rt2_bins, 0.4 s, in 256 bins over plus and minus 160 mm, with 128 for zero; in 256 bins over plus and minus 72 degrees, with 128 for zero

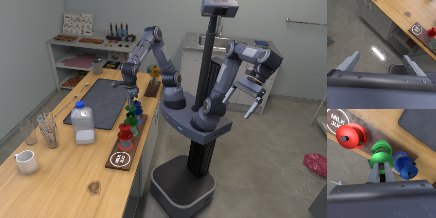R 443 -103 225, 0 1 -100, -18 -98 -1, 14. L 274 458 470, 56 -4 -83, -8 -100 0, 110. Base. Camera 1010 888 992, -52 -63 -57, -80 60 6

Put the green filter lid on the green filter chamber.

0 128 128 122 128 128 128 229 128 128 128 128 128 128 0 128 128 128
